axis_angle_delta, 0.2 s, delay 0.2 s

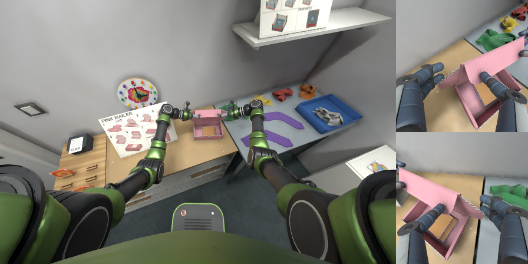R 746 -170 974, 58 50 -64, 61 -79 -7, 65, tips 0 -41 145, 12 41 147, -12 41 147. L 733 39 975, 66 -41 -63, -49 -87 6, 66, tips 0 42 145, 12 -41 147, -12 -41 147. Base. Camera 105 0 1686, 55 1 -83, 1 -100 0

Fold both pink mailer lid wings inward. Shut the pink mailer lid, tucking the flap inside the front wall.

right position: -1.0 0.7 -0.1; rotation: -0.20 0.50 -0.85 18.9; gripper: 6.4; thumb: 0.0 0.0 0.0; index: 0.0 0.0 0.0; middle: 0.0 -0.1 0.0
left position: -1.0 -0.7 0.0; rotation: 0.10 0.54 0.84 19.0; gripper: 6.5; thumb: 0.0 0.0 0.0; index: 0.0 0.0 0.0; middle: 0.0 0.0 0.0
base: 0.0 0.0 0.0
